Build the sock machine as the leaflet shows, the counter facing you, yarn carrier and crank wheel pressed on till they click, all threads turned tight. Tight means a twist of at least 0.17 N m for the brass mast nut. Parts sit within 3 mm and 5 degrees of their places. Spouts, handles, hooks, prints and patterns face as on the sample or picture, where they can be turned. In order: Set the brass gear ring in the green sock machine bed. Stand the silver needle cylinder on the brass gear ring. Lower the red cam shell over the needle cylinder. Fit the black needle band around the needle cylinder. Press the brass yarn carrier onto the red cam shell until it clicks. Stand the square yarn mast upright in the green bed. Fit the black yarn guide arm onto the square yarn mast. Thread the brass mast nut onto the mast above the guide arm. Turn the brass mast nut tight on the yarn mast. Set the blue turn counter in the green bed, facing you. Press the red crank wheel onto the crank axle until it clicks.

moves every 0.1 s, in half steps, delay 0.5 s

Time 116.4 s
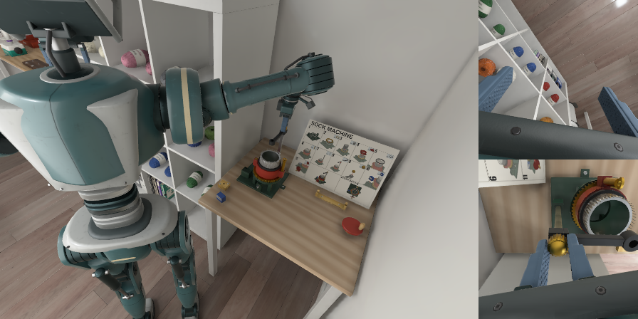C541 R555636460501600501449502414024e547552391 L345590470500600499402500481110e307547406

R499502498498566501500
R499502498498558501500
R499502498498558501500e496490507
R499502498498556501500
R499502498498556501500
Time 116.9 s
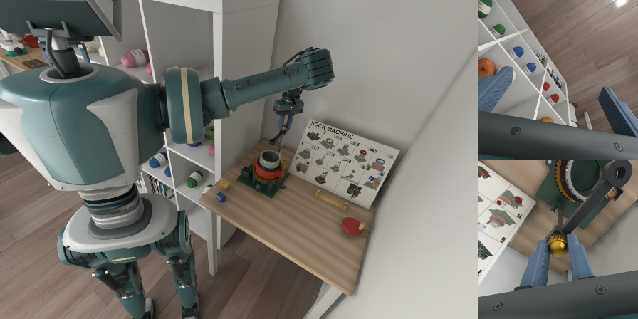C541 R555636459502600501401502486024e546549392 L345590470500600499402500481110e307547406

R499502498498556501500
R499502498498556501500
R499502498498556501500
R499502498498556501500
R499502498499556502500e494490508
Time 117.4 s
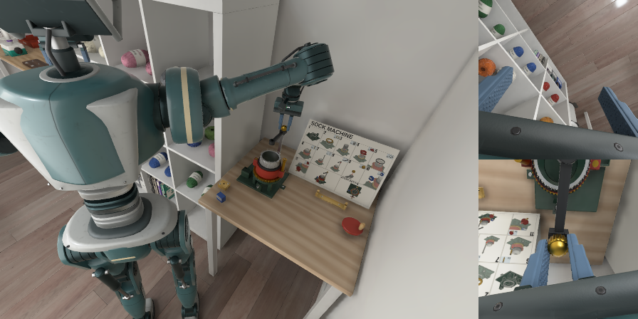C541 R555636459502600501408502539024e545547393 L345590470500600499402500481110e307546406

R499502498499556502500
R499502498498556501500
R499502498498556501500
R499502498498556501500
R499502498498556501500
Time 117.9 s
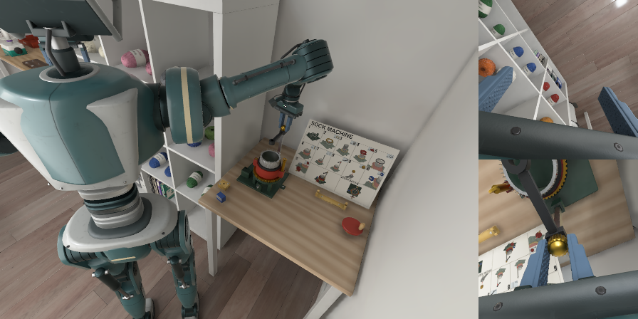C541 R555636459502600501440500580024e544544394 L345590470500600499402500481110e307547406

R499502498498556501500
R499502498498556501500e491488513
R501502498498556501500
R501502498499556502500
R499502498498556501500
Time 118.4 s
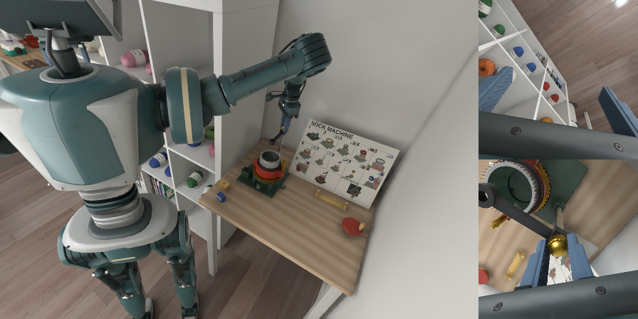C541 R555636459502600501489499599024e543542396 L345590470500600499402500481110e307547406

R499500498498556501500
R500500500498556501500
R500500500498556501500e488486516
R499500498498556501500
R499500498498556501500
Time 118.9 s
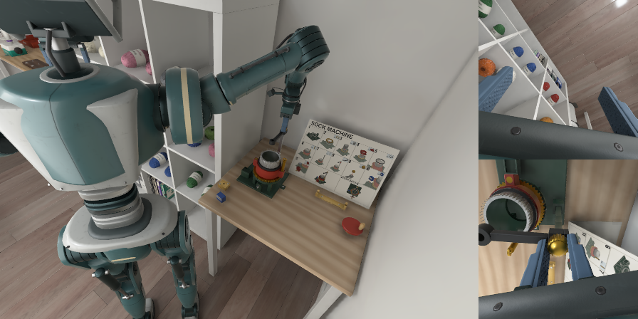C541 R555636459502600501541498591024e541539398 L345590470500600499402500481110e307547406

R499500498498556501500
R499500498498556501500
R500500500498556501500
R500500500498552501500e486488518
R499500498500532500500
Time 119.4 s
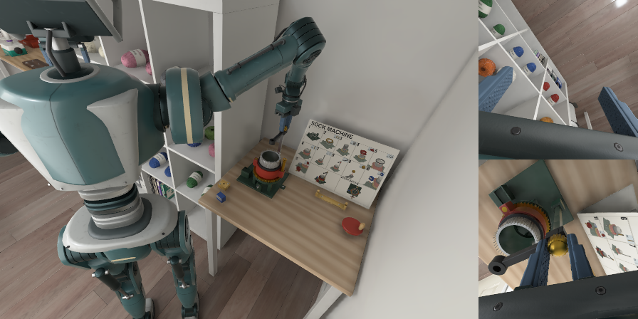C541 R555636459502600501582498558024e538536402 L345590470500600499402500481110e307547406

hold
hold
R500500500498500501500
hold
hold
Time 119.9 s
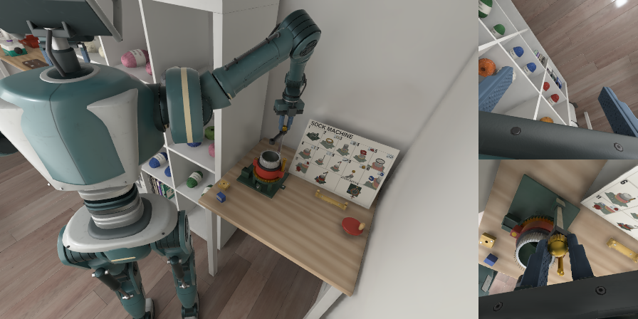C541 R555636459502600501599498515024e535533405 L345590470500600499402500481110e307547406

R500500500498500501511
hold
hold
R500500500
R500500500500492500500
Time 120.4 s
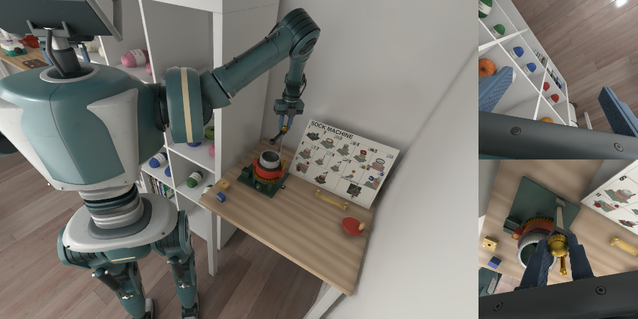C541 R555636459502600501599498515024e535533405 L345590470500600499402500481110e307547406

R500500500500452500500
R500500500500408500500
R500500500500388500500e522522474
R500500500500386500500
R500500500500386500500
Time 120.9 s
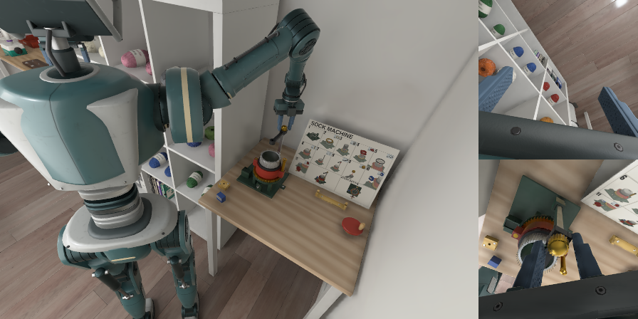C541 R555636459502600500599498517035e535533405 L345590470500600499402500481110e307547406

R500500500500384500500e516522481
R500500500498386501500
R500500500498386501500
R500500500500386500500
R500500500500386500500e510516489
